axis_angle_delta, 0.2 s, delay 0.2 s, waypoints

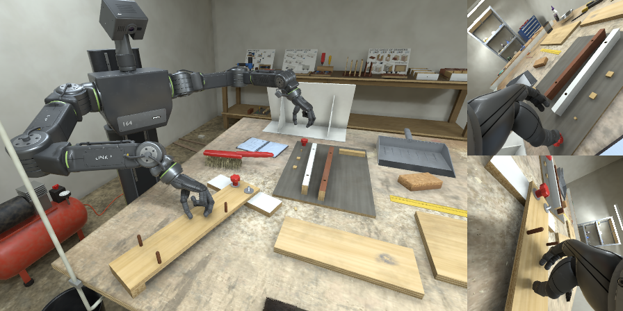R 615 -43 45, 42 -18 -89, 42 91 2, 28, tips 12 19 104, 20 59 106, 6 60 105, -8 34 56, -18 33 50. L 480 557 129, 0 0 -100, -95 -30 0, 42, tips 13 -12 104, 20 -66 105, 5 -67 105, -8 -33 55, -18 -33 50. Base. Camera 1089 -268 476, -72 53 -45, 61 79 -3

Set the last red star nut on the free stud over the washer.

right position: 0.0 -0.2 -0.7; rotation: -0.62 0.72 -0.31 1.4; gripper: 3.0; thumb: 0.0 0.0 0.0; index: 0.2 0.3 0.1; middle: 0.0 -0.1 0.0; ring: 0.0 0.0 0.0; little: 0.0 0.0 0.0
left position: -0.6 4.2 -1.7; rotation: 0.06 0.00 1.00 11.5; thumb: 0.0 0.1 0.0; index: 0.0 0.0 0.0; middle: -0.1 0.0 0.0; little: 0.0 0.0 0.0
